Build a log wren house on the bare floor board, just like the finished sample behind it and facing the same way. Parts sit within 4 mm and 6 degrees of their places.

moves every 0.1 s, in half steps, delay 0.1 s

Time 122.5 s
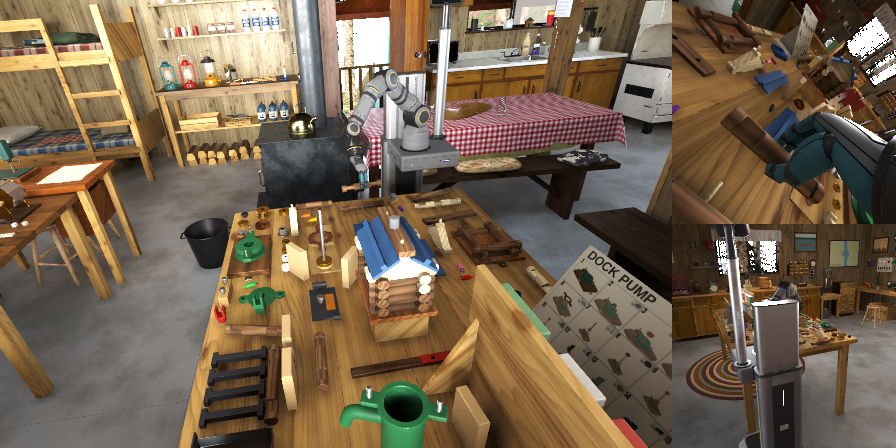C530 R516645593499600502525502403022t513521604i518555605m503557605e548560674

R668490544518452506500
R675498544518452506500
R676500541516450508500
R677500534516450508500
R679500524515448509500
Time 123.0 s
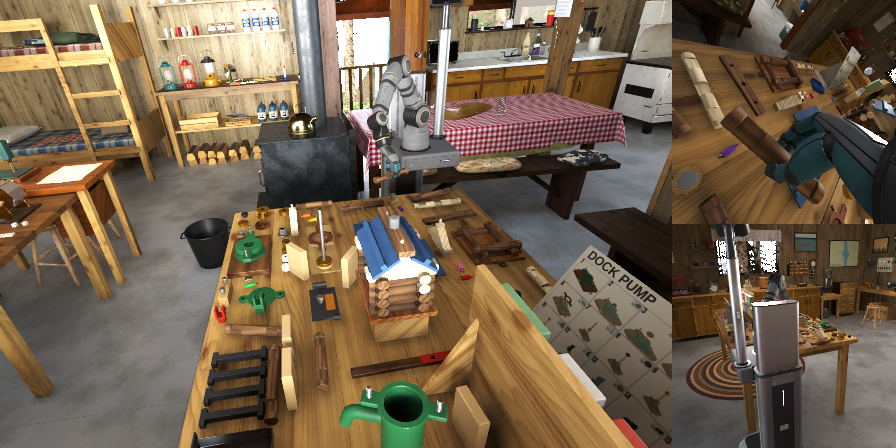C530 R552642602491599512556515418022t513521604i518555605m503557605e562551678

R678502516515448509500
R680502509513450510500
R679502512512450512500
R678500516510452513500
R677498528509454511500
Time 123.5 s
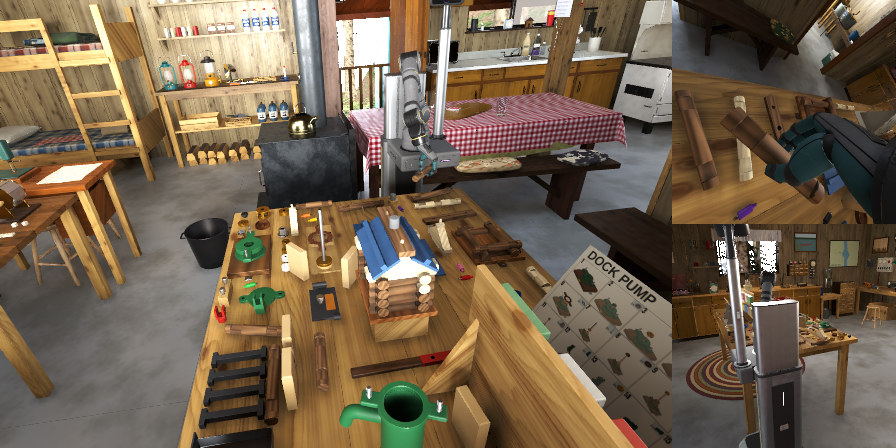C530 R587643604479596515578526443022t513521604i518555605m503557605e572549676

R674498537507456512500
R671500551507456512500
R665500563505456513500
R662500575505456513500
R657500584504456514500
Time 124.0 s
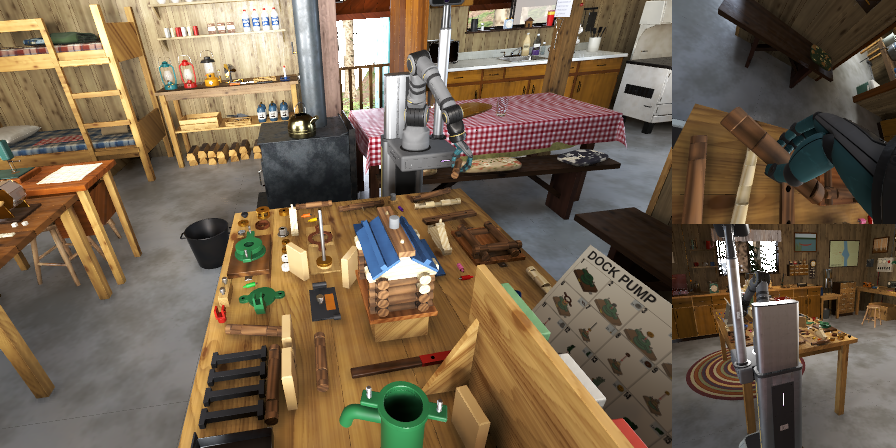C530 R617643612467594512588535467022t513521604i518555605m503557605e582549673

R656500586504454514500
R656500582502454514500
R652500573502456514500
R645498560501458513500
R629500548500464511500
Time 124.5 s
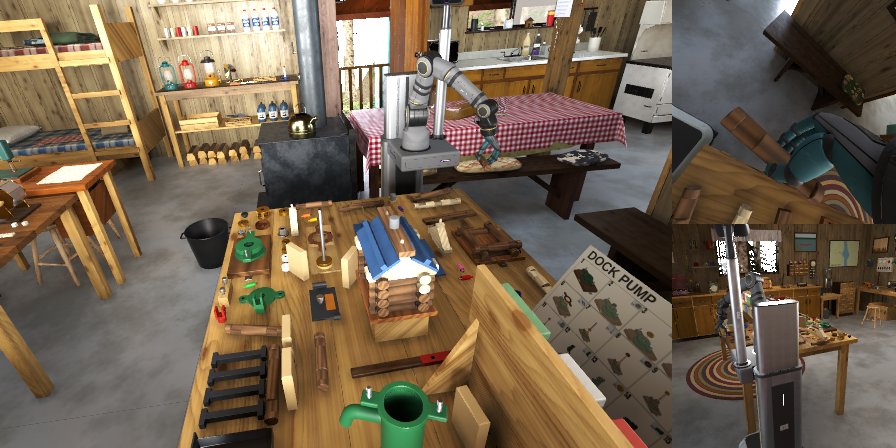C530 R648643628455589502589545496022t513521604i518555605m503557605e593553668

R609500537499470509500
R581500527500478506500
R547500515500486504500
hold
hold
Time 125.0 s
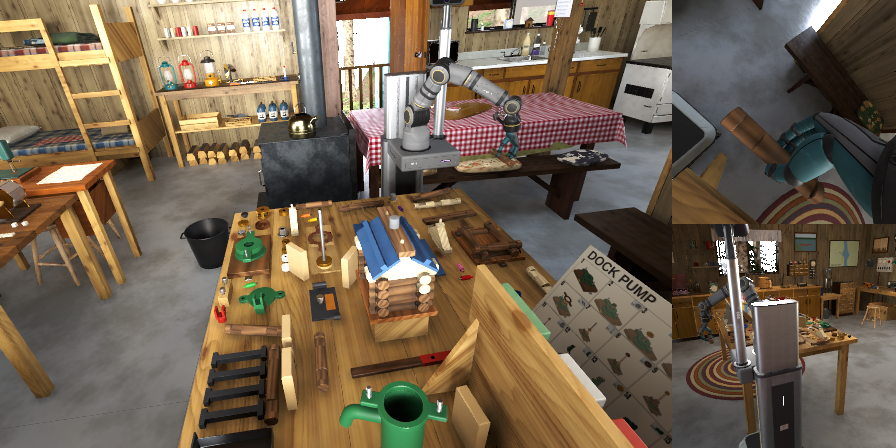C530 R666643634450587494586550511022t513521604i518555605m503557605e602558663

hold
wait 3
R496498500
hold
hold
R497498499
